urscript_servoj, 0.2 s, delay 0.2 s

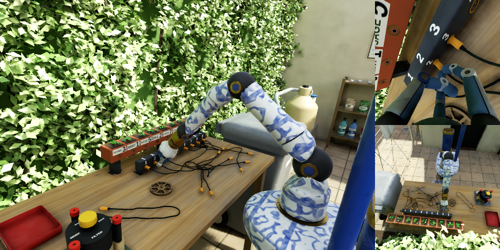R joints -2 45 -1 96 137 0 44, 711 13 55, 63 1 -77, -77 -1 -63, 26, tips 0 29 102, 7 16 144, -7 15 145. Torso joints 485. Base. Camera -19 768 602, 56 -76 -32, -79 -61 4
servoj([-0.0419, 0.7846, -0.0260, 1.6803, 2.3933, 0.0078, 0.7637])
rq_move(208)
set_thumb([0.000, 0.029, 0.102])
set_index([0.007, 0.016, 0.144])
set_middle([-0.007, 0.015, 0.145])
set_torso([0.485])
set_base([0.000, 0.000, 0.0000])

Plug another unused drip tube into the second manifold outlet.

servoj([-0.1760, 0.7757, -0.2072, 1.7836, 2.4612, 0.1643, 0.7749])
rq_move(205)
set_index([-0.018, -0.006, 0.124])
set_middle([0.018, -0.005, 0.125])
set_base([0.001, 0.000, 0.0000])
